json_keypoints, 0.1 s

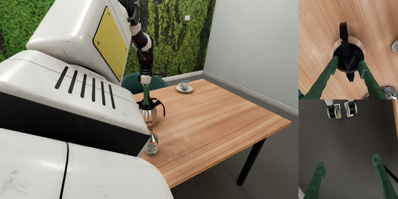R 432 11 1124, 0 0 -100, 0 100 0, 124. L 384 846 905, 1 1 -100, -40 -92 -1, 52. Camera 170 82 1362, 25 83 -50, 96 -29 0
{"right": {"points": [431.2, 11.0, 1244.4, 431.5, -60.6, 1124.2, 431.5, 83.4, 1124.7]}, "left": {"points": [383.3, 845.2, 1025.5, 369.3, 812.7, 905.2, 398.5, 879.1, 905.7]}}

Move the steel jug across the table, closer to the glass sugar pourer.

{"right": {"points": [431.3, 11.2, 1243.7, 431.6, -60.5, 1123.5, 431.6, 83.5, 1123.9]}, "left": {"points": [380.0, 846.6, 1001.5, 367.5, 817.0, 881.6, 392.2, 875.4, 881.4]}}
